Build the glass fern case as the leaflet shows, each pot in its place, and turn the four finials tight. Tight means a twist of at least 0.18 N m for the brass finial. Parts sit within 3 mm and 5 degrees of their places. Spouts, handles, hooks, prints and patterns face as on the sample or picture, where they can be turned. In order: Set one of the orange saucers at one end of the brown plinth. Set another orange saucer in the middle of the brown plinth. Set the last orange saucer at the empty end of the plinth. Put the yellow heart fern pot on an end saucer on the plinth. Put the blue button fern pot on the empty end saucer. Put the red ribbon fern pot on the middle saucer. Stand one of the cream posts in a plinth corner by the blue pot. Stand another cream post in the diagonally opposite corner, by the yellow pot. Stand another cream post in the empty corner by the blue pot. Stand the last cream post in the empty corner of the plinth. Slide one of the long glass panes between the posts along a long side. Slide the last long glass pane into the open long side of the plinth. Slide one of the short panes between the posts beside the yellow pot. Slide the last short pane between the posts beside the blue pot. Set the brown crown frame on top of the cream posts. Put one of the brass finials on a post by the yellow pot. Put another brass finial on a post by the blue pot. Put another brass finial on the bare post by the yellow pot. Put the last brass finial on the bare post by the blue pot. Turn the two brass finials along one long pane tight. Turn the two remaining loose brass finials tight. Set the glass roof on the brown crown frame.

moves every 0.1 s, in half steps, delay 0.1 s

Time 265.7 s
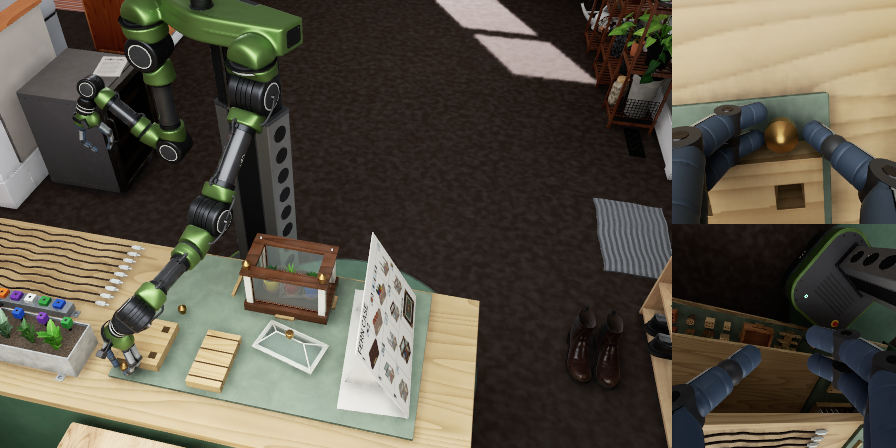C544 R284828698525597492595477521034t500474645i512525647m488525646e359817686 L353856480492598483408500538026t500522645i512480647m488479647e415787560

Lt500495500i500506500m500505500
Lt500501500i500506500m500500499
Lt500501500i500506500
Li500506500
Lt500499499i500501499
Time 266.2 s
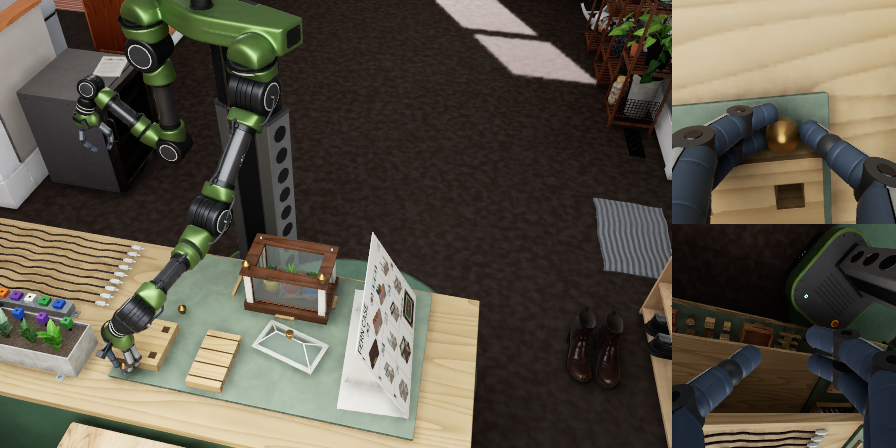C544 R284828698525597492595477521034t500474645i512525647m488525646e359817686 L353856480492598483408500538019t500520646i512488647m488480647e415787560

Lt500494498i500503498m500503499
Lt500492497i500503498m500505499
Li500504498
L503494503t500493498i500506498m500506499
L504486504t500492498i500507497m500508498
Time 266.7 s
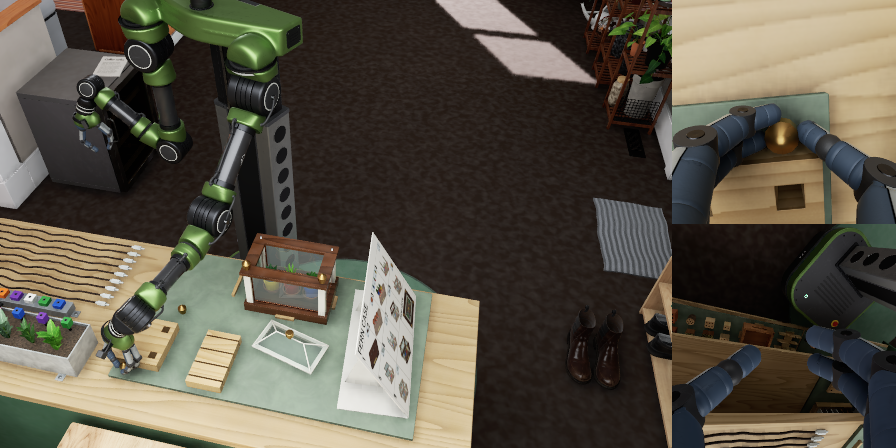C544 R284828698525597492595477521034t500474645i512525647m488525646e359817686 L353856480492598483408500538016t500518645i512489646m488481646e415787560

L502474507
L502460513
L498446526501502501500t500492497m500509497
L494434544501504501500t500491497i500507498m500510497
L489424567500506503500t500491496i500507497m500511496
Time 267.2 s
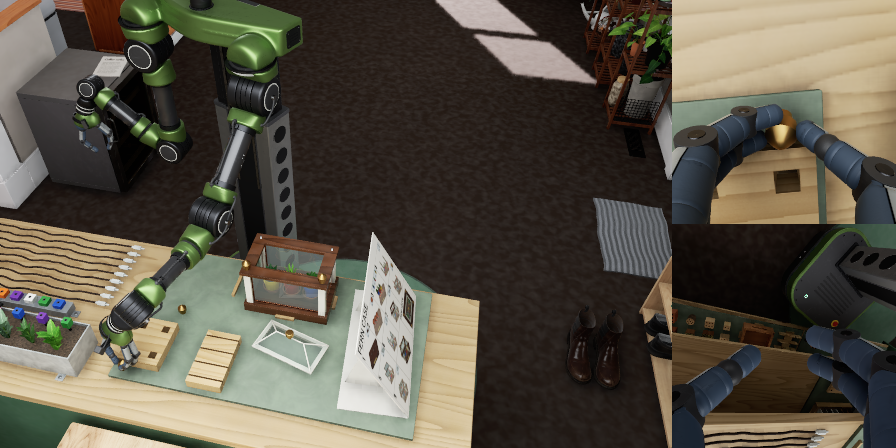C544 R284828697525597492595477521034t500474645i512525647m488525646e359817685 L352851481492598482408500539014t500517645i512491646m488481647e416789562

L487424590501508501500t500495498m500506498
L485420598499508501500t500496499i500504499m500503499
L485420607499510501500i500504499m500502500
L484422611499510501500t500504504i500498503m500498503
L482422615500510503500t500503504i500498503m500498503
